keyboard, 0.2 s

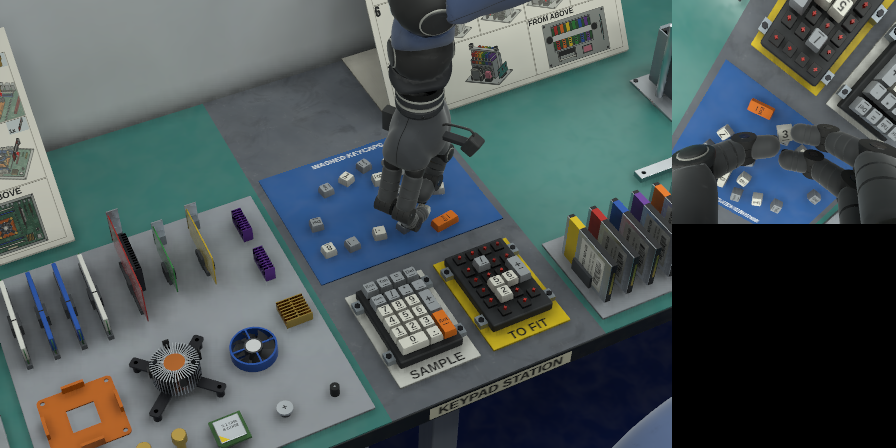R 71 1062 1065, 0 100 1, -53 1 -85, 4, tips 0 -16 158, 15 16 161, -15 5 159. Camera 1964, -2 72 70, 100 3 0

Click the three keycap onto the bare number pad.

> d19 s21 q21 x4
